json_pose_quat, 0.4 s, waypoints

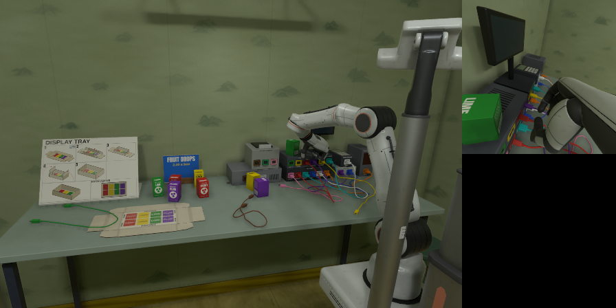R 739 -49 960, 41 -6 -91, -3 -100 6, 4, tips 23 49 154, 25 85 157, 9 63 99, -14 59 88, -31 56 80. Base. Camera -563 670 1391, 94 -21 -27, -21 -98 1
{"arm": {"position": [0.739, -0.049, 0.960], "rotation": [0.031, 0.977, -0.009, 0.211], "gripper": 0.004, "thumb": [0.023, 0.049, 0.154], "index": [0.025, 0.085, 0.157], "middle": [0.009, 0.063, 0.099], "ring": [-0.014, 0.059, 0.088], "little": [-0.031, 0.056, 0.080]}, "base": [0.000, 0.000, 0.000]}

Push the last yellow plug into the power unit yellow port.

{"arm": {"position": [0.730, -0.049, 0.962], "rotation": [0.007, 0.977, -0.014, 0.212], "thumb": [0.025, 0.049, 0.154], "middle": [0.009, 0.063, 0.104], "ring": [-0.014, 0.059, 0.092], "little": [-0.030, 0.056, 0.082]}}
